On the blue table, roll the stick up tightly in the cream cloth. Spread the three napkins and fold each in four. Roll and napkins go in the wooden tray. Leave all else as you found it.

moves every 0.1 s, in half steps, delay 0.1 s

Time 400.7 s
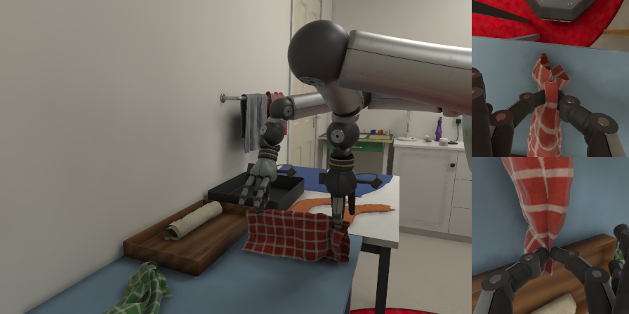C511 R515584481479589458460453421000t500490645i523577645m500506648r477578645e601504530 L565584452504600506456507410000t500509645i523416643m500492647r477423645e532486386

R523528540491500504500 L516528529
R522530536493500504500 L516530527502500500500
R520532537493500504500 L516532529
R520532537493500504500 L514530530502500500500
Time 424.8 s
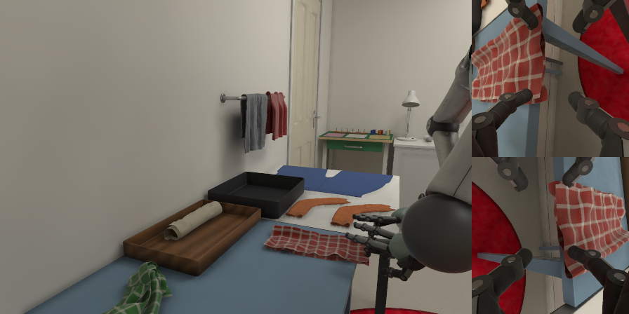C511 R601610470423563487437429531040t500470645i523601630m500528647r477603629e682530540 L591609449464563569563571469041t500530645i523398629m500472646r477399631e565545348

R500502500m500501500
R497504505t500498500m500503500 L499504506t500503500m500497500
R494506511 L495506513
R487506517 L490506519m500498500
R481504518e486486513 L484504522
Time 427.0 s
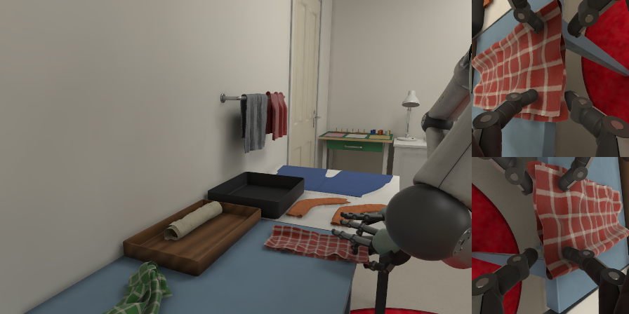C511 R594610477423563487437429531024t500478645i523600631m500520647r477603629e678527543 L584609456464563569563571469024t500521645i523398629m500480646r477399631e561543352

Rt500505500m500495500 Lt500494500m500505500
Rt500505500m500495500 Lt500494500m500505500
Rt500505500m500495500 Lt500494500m500505500
Rt500505500m500495500 Lt500494500m500505500
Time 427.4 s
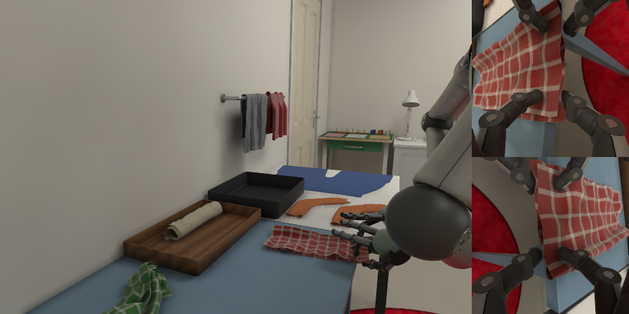C511 R594610477423563487437429531014t500483645i523600631m500514647r477603629e678527543 L584610456464563569563571469012t500515645i523398629m500485647r477399631e561543352

Rt500505500m500495500 Lt500494500m500505500
Rt500505500m500495500 Lt500494500m500505500
Rt500505500m500495500 Lt500494500m500505500
Rt500505500m500495500 Lt500494500m500505500
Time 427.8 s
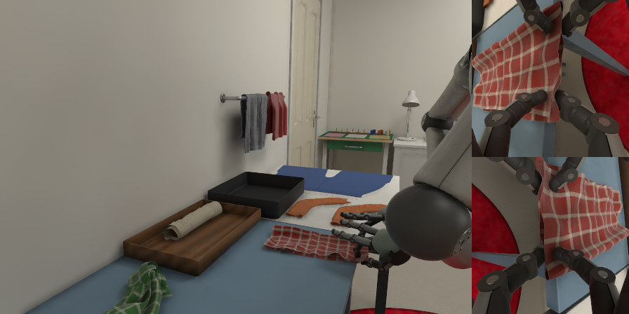C511 R594610477423563487437429531004t500488645i523600631m500510647r477603629e678527543 L584609456464563569563571469002t500509646i523398629m500489647r477399631e561543352

Rt500505500m500494500 L502502498t500494499m500506499
Rt500505500m500493499 Lt500497499m500503499
Rt500506500m500492499 Lt500493497i500501501m500510496r500500499
Rt500506499m500496498 Lt500489495i500505504m500516493r500503502
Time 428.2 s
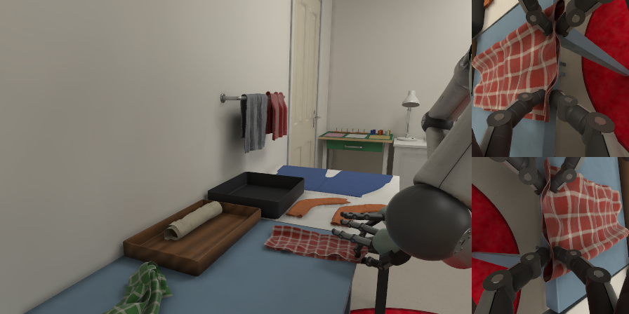C511 R594610477423563487437429531000t500491646i523600631m500509649r477603629e678527543 L584609456464563569563571469000t500507646i523398629m500489648r477399631e561543352

Rt500503499m500494498 Lt500487494i500506505m500520491r500506505
Rt500507496i500501499m500487494r500499501 Li500506505r500506505
R500502498t500511495i500498501m500480491r500495504 Li500506505r500505503
Rt500513494i500495504m500477489r500492507 Li500507505r500504503
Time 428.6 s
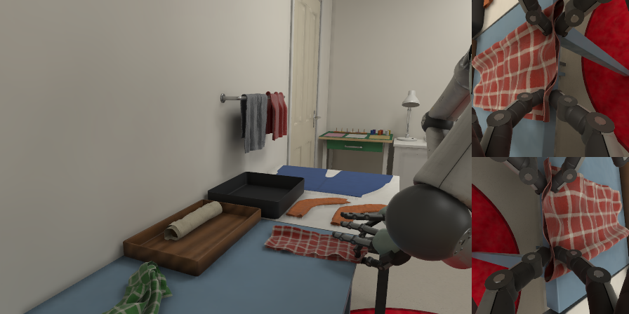C511 R594610476423563487437429531000t500492646i523599632m500509648r477602630e678527543 L584609456464563569563571469000t500507646i523404635m500489648r477408638e561543352

Ri500493505 Li500507505
Ri500495504r500494505 Li500507504r500505503
Ri500497502r500493505 Li500507504r500502501
Ri500499500r500494504 Li500507504
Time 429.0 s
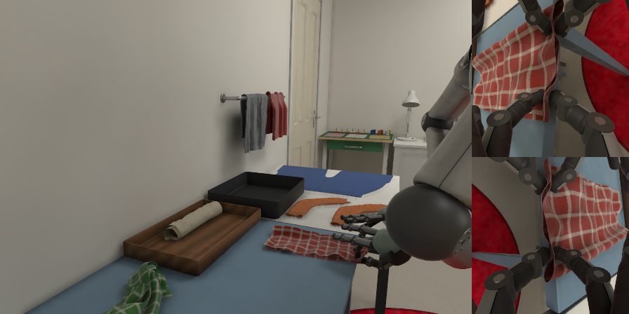C511 R594610476423563487437429531000t500492646i523590640m500509648r477594637e678527543 L584609456464563569563571469000t500507646i523413640m500489648r477413641e561543352

R502500498i500499500 L502500500i500507504r500502501
Ri500497502r500496503 Li500507504r500504502
Ri500494503r500495503 L502500498i500506503
R500500500 L500500498r500504502
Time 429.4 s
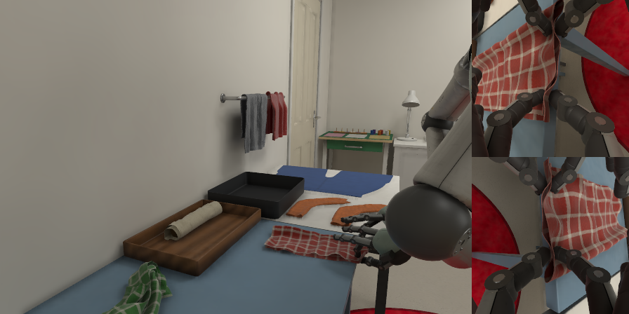C511 R594610476423563487437429531000t500492646i523587641m500509648r477588641e678527543 L584609456464563569563571469000t500507646i523420644m500489648r477415642e561543352

Ri500497502r500499500 Lr500504502
Ri500496502r500499501 Lr500504502
R502500498r500497501 L502500498
Ri500498501r500497502 Lr500503501
Ri500498500r500500499
